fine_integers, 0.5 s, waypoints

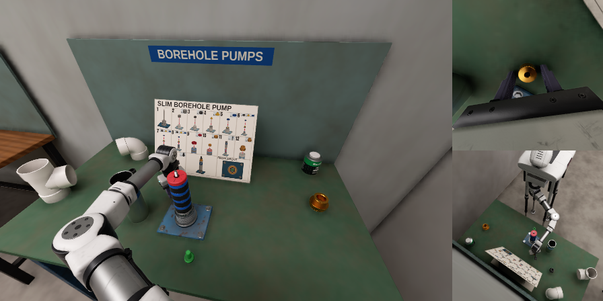R 772 288 17, 0 1 -100, 71 -70 0, 52. Base. Head 5 36. Camera 257 8 649, 80 7 -59, 9 -100 0
77245,28795,1675,-28978,-12058,-101,5250,0,0,0,883,6298

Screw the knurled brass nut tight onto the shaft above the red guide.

77246,28845,1670,-28975,-12057,-103,2250,-3,8,0,878,6298
